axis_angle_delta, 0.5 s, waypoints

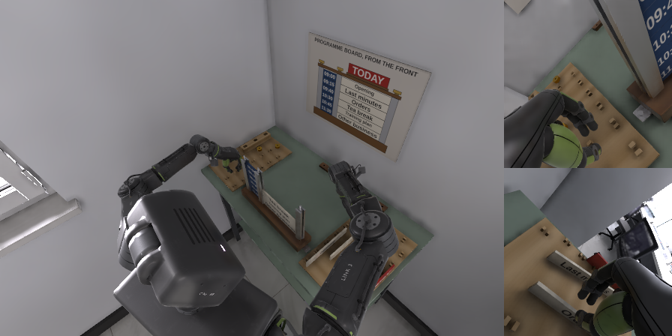R 529 -180 67, -20 -3 -98, -30 -95 9, 13, tips 15 33 124, 24 61 125, 6 61 125, -10 40 66, -22 39 60. L 542 380 67, 0 0 -100, -86 50 0, 16, tips 15 -31 124, 23 -62 126, 6 -62 126, -10 -40 66, -21 -39 59. Base. Camera -9 -232 939, 50 46 -73, 57 -81 -12

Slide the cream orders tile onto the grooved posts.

right position: 0.0 0.1 -3.7; rotation: 0.00 -0.56 0.83 0.3; thumb: 0.0 0.0 0.0; index: 0.0 0.0 0.0; middle: 0.0 0.0 0.0; ring: 0.0 0.0 0.0; little: 0.0 0.0 0.0
left position: 0.0 0.0 0.0; gripper: 1.7; thumb: 0.0 0.0 0.0; index: 0.0 0.0 0.0; middle: 0.0 -0.1 0.0; ring: 0.0 0.0 0.0; little: 0.0 0.0 -0.1
base: 0.0 0.0 0.0
